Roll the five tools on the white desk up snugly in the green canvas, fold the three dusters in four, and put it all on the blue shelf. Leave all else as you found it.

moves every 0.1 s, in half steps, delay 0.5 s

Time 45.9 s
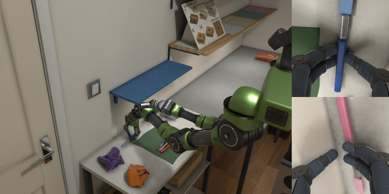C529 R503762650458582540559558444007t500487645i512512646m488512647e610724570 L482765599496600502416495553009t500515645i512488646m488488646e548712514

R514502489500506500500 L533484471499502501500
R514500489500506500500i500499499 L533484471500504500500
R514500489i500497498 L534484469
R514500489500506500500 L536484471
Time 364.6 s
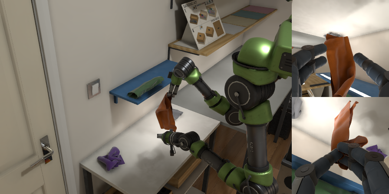C529 R534684585476596516493515401000t500495646i512503647m488503648e612688548 L534725549499552586400499499044t500531645i512470646m488470647e603695432

R496500496494518511500 L524506519510486502500t500501500m500499500
R499500499496512507500 Li500501500
L508500506
hold
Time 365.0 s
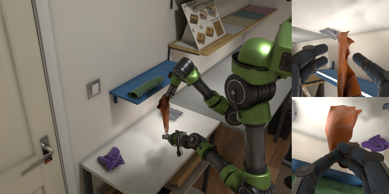C529 R532684584470594516478509403000t500495646i512503647m488502648e611688548 L539728553490546588401500489040t500528645i512472646m488472646e598695428

hold
hold
hold
hold
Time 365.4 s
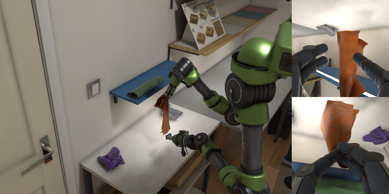C529 R531684583467593516470505405000t500495646i512503647m488502648e611688548 L542729556485542589401500483041t500529645i512472647m488472647e595695428

hold
hold
hold
hold
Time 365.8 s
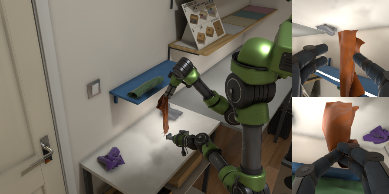C529 R531684584467593516469505405000t500495646i512503647m488502648e611688548 L542729556484542589401500483041t500529645i512472647m488471647e595695428

hold
hold
hold
hold
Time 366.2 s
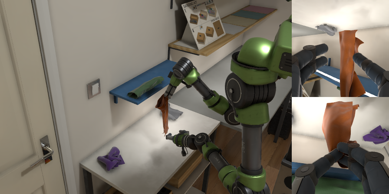C529 R531684584467593516469505405000t500495646i512503647m488502648e611688548 L542729556484542589401500483041t500529645i512472647m488471647e595695428

hold
hold
hold
hold
hold
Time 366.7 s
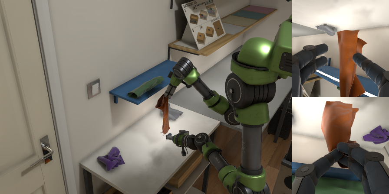C529 R531684584467593516469505405000t500495646i512503647m488502648e611688548 L542729556484542589401500483041t500529645i512472647m488471647e595695428

hold
hold
hold
hold
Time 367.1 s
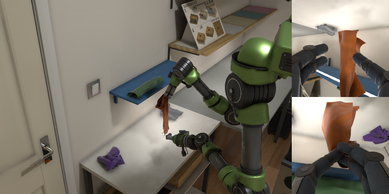C529 R531684584467593516469505405000t500495646i512503647m488502648e611688548 L542729556484542589401500483041t500529645i512472647m488471647e595695428

L493500501499506499500
L482500501499514499500
L467498501497522500500
L458496499497528500500
L452494499499530501500
L449492499499530501500
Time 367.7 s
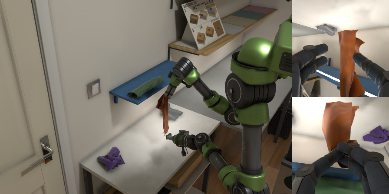C529 R531684584467593516469505405000t500495646i512503647m488502648e611688548 L542729556485542589401500483041t500529645i512472647m488471647e595695428

L448492501500530503500
L446492502497530503500
L445490503497534503500
L443492502497536503500
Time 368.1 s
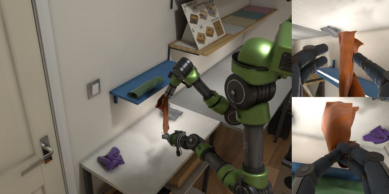C529 R531684584467593516469505405000t500495646i512503647m488502648e611688548 L536729556498544590400501497041t500529645i512472647m488471647e599696433

L442490503500538503500
L450490503500534503500
L460490502500528503500
L477494500499520501500
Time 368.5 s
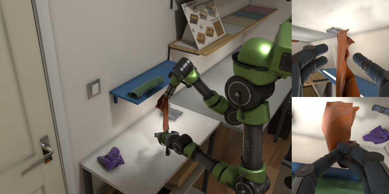C529 R531684584467593516469505405000t500495646i512503647m488502648e611688548 L528729556511545588401501512041t500529645i512472647m488471647e599698442

hold
L499498499
hold
hold
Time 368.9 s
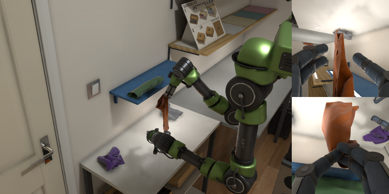C529 R531684584467593516469505405000t500495646i512503647m488502648e611688548 L520728557527546585405500530041t500529645i512472647m488471647e591700452

hold
L506502506503498500500i500501500
L513506510506498500500
L520512517509496497500t500496499i500503499m500503499
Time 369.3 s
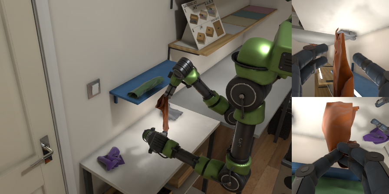C529 R531684583467593516469505405000t500495646i512503647m488502648e611688548 L518728557531547583406500535041t500529645i512472647m488471647e588700454

L525516523513496496500t500497500i500502500m500503500
L529518527514496495500i500503500m500502500
L531520529514496495500t500498500m500502500
L529518530511496495500t500498500
L525518532509496497500t500494499i500504499m500504499
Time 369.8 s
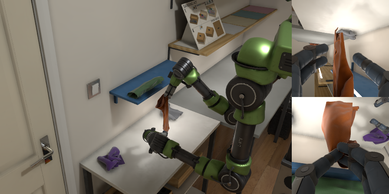C529 R531684584467593516469505405000t500495646i512503647m488502648e611688548 L519728558530545584406500534040t500529645i512473647m488472646e589700454

L521516536t500499500i500501500m500501500
L516514537t500496499i500504499m500503500
L515512533t500500501i500501500m500499500
L511510526t500496499i500503499m500503499
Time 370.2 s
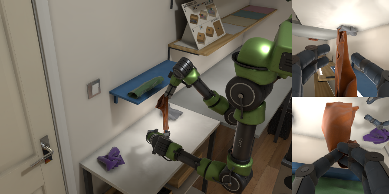C529 R531684584467593516469505405000t500495646i512503647m488502648e611688548 L523731563530538588405500532034t500526645i512475647m488474646e589700453

L507506516t500502501i500499501m500500501
L506502509
Li500498501m500500501
hold
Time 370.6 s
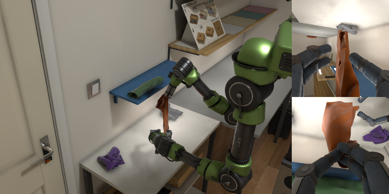C529 R531684584467593516469505405000t500495646i512503647m488502648e611688548 L526734568529535589405500531028t500522645i512478646m488477646e588700454

hold
Lt500496500i500505500m500504500
Lt500495500m500505500
Lt500495500i500506500m500505500
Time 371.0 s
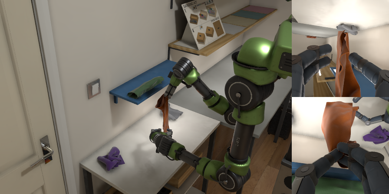C529 R531684584467593516469505405000t500495646i512503647m488502648e611688548 L527735570529535589405500531030t500523645i512477647m488477647e587700454

Lt500495500i500506500m500505500
Lt500495500i500506500m500505500
Lt500495500i500506500m500505500
Lt500495500i500506500m500505500
Lt500495500i500506500m500505500
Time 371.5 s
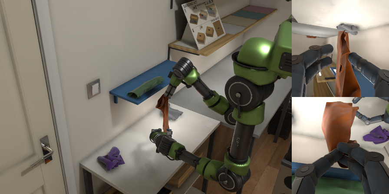C529 R531684584467593516469505405000t500495646i512503647m488502648e611688548 L527735570529535589405500531022t500520646i512481647m488481647e587700454

Lt500495500i500506500m500505500
Lt500495500i500506500m500506500
Lt500495500m500506500
Lt500495500m500506500
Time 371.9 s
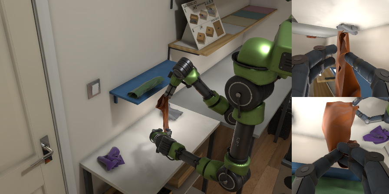C529 R531684584467593516469505405000t500495646i512503647m488502648e611688548 L527735570529535589405500531010t500514646i512488647m488486647e587700454

Lt500495500i500506500m500506500
Lt500494499i500506499m500506499
Lt500496498i500505498m500504498
Lt500490496i500508496m500508497
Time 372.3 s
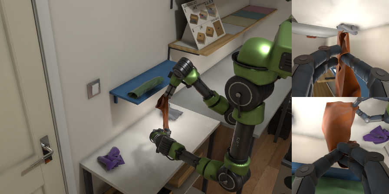C529 R531684584467593516469505405000t500495646i512503647m488502648e611688548 L527735570529535589405500531000t500509646i512494647m488492647e587700454

Lt500486493i500511494m500511495
Lt500485493i500512494m500512495
hold
hold
Li500511495
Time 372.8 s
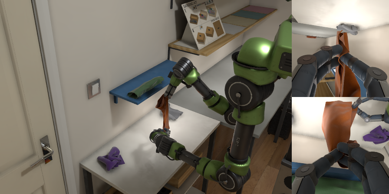C529 R531684584467593516469505405000t500495646i512503647m488502648e611688548 L527735570529535589405500531000t500507646i512496647m488495648e587700454

R506502500501498499500 L499494493499500501500
R511508500504494493500 L490484481491500503500
R518514502509488486500 L481474469483498508500
R524520502513482479500 L472464460474498511500
R527524502515480475500 L467460454469496514500
R528526503516478471500 L463454450466494514500
R528528503513476473500 L465452450464494515500
R530532505512476480500 L468446453463494516500
R530536505506474492500 L474442461463494519500
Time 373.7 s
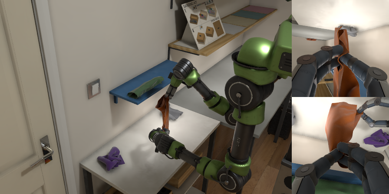C529 R533686584471594517475510404000t500495646i512503647m488502648e612688547 L524732567527542586405499531000t500507646i512496647m488495648e588700453

R531536506498474507500 L481438469463496519500
R530538508493474518500 L486434474461496521500
R530540508488474525500 L490430479461498521500
R527542508488474528500 L492428483461498521500
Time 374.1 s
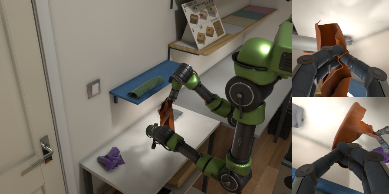C529 R537691585483596522489520403000t500495646i512503646m488503648e615690546 L519725559521560577404497529000t500507646i512496647m488495648e588700453

R525542503487472529500 L495428486461498521500
R520542500487472529500 L496428490464498521500
R516542496485474528500 L501428496466498519500
R510544490483474528500 L506428503470498518500
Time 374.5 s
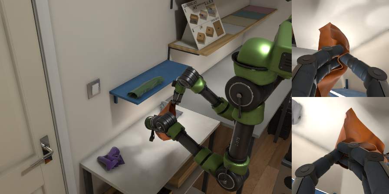C529 R541697586474595517501518402000t500495646i512503646m488503648e627695546 L516716554513576564404493528000t500507646i512496647m488495648e585700456

R504544485483474528500 L511430511473498515500
R499546479481472529500 L514430517476498515500
R495546477481472529500 L515430521476498515500
R495546477481474529500 L517432523476498515500
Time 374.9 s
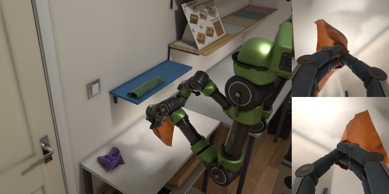C529 R544704586459591505514512402000t500495646i512503646m488503648e641698545 L514705552503588548405488528000t500507646i512496647m488495648e580699463

R493544479481474529500 L518434522476498515500
R495542480483476525500 L518440522480498514500
R493536482485480522500 L515448519483498511500
R496526484490486515500 L513460513489500508500
